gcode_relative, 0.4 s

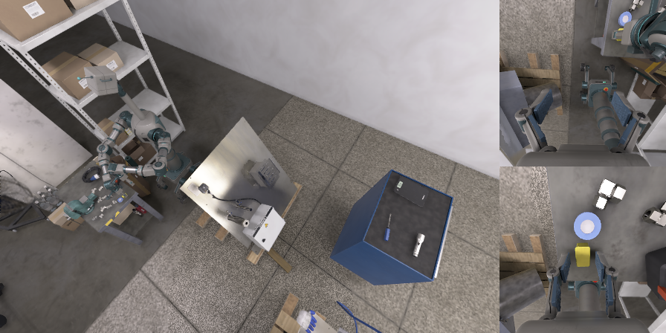R 579 63 34, 0 -1 -100, 6 -100 1, 44. L 480 205 279, 0 0 -100, 0 -100 0, 96. Base. Camera 585 1497 1854, -40 -29 -87, -53 84 -4

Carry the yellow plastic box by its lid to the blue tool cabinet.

T1 G91 G1 X0.5 Y0.1 Z-1.5 A-0.1 B-0.2 C0.0 S43.9
